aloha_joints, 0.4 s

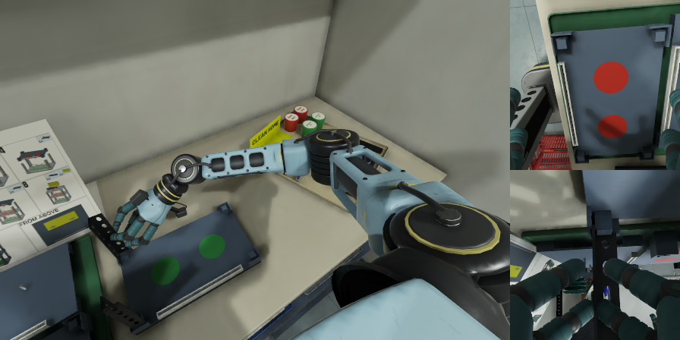R joints 63 38 -83 89 -61 36 31, 514 17 951, 11 85 -52, -99 15 3, 14, tips 19 -15 131, 19 15 131, -19 7 128, -19 -7 129. L joints 95 101 -86 124 -81 97 14, 333 399 1056, -1 -9 -100, 99 -17 0, 112, tips 19 66 131, 19 -66 131, -19 -66 131, -19 66 131. Torso joints 744. Base. Head -39 46. Camera 116 -50 1445, 54 -44 -72, -63 -78 0
[1.665, 1.760, -1.504, 2.166, -1.413, 1.690, 0.248, 1.00, 0.019, 0.066, 0.131, 0.019, -0.066, 0.131, -0.019, -0.066, 0.131, -0.019, 0.066, 0.131, 1.106, 0.672, -1.454, 1.550, -1.066, 0.621, 0.542, 0.12, 0.019, -0.015, 0.131, 0.019, 0.015, 0.131, -0.019, 0.007, 0.128, -0.019, -0.007, 0.129, 0.744, 0.000, 0.000, 0.000, -0.682, 0.804]

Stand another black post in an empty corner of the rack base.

[1.665, 1.760, -1.504, 2.166, -1.413, 1.689, 0.248, 1.00, 0.019, 0.066, 0.131, 0.019, -0.066, 0.131, -0.019, -0.066, 0.131, -0.019, 0.066, 0.131, 1.078, 0.658, -1.449, 1.521, -1.058, 0.619, 0.504, 0.12, 0.019, -0.015, 0.131, 0.019, 0.015, 0.131, -0.019, -0.004, 0.123, -0.019, 0.004, 0.123, 0.744, 0.000, 0.000, 0.000, -0.681, 0.804]
